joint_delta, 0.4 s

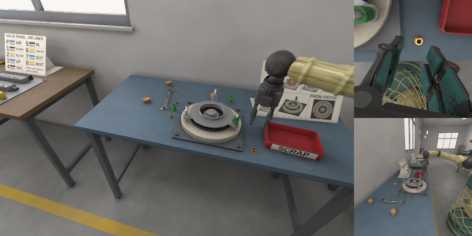R joints 150 81 37 118 -80 -92 -97, 565 -496 163, -1 0 -100, -75 -66 1, 36. Torso joints 568. Base. Camera 132 -25 608, 75 -22 -62, -28 -96 0

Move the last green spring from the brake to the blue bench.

R433364492420560609556500 T501 B500500500
